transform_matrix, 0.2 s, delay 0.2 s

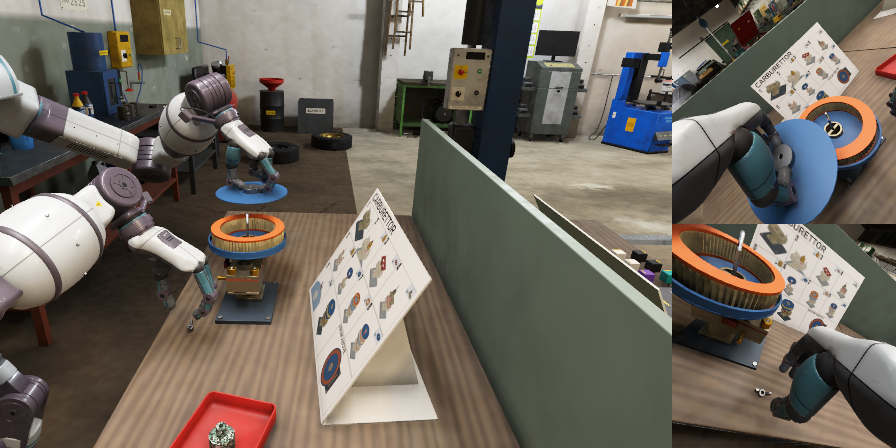R 613 -120 76, -1 0 -100, 97 -23 -1, 47, tips 22 24 153, 30 92 155, 6 91 154. L 716 150 225, 2 0 -100, -93 36 -2, 22, tips 24 -29 134, 25 -85 135, 9 -56 79. Base. Camera 867 -919 578, 5 93 -38, 100 -4 3
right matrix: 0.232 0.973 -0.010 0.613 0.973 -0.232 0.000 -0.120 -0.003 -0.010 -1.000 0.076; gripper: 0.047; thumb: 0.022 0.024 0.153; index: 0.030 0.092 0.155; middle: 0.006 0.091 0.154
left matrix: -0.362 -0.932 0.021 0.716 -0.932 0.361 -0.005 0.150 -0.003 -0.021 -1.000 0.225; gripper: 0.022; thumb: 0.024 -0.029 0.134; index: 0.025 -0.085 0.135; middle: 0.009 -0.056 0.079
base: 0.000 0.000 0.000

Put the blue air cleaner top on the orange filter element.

right matrix: 0.231 0.973 -0.009 0.612 0.973 -0.231 0.000 -0.119 -0.003 -0.009 -1.000 0.077; thumb: 0.021 0.024 0.153
left matrix: -0.363 -0.932 0.023 0.720 -0.932 0.362 -0.005 0.051 -0.003 -0.023 -1.000 0.237; gripper: 0.006; thumb: 0.026 -0.050 0.126; index: 0.028 -0.066 0.127
